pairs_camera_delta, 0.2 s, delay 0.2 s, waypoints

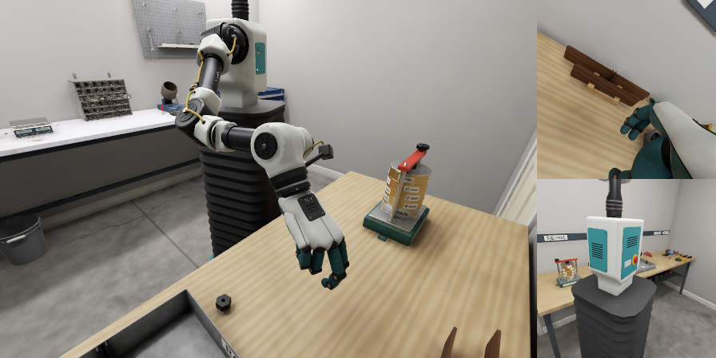R 85 153 422, 0 89 45, 55 38 -75, 47, tips 15 16 125, 24 78 125, 6 78 125, -10 40 66, -22 39 59. Base. Camera 484, 0 -89 -45

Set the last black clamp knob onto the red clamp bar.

position x=-70 y=+49 z=+13 rotation rx=+0.2 ry=-15.8 rz=-7.8 grip=+1 thumb thumb_x=+1 thumb_y=-1 thumb_z=-1 index index_x=-1 index_y=+1 index_z=+0 middle middle_x=+0 middle_y=+1 middle_z=+1 ring ring_x=+0 ring_y=+0 ring_z=+0 little little_x=+0 little_y=+1 little_z=+0 | base forward=+0 left=+0 turn_left=-0.1
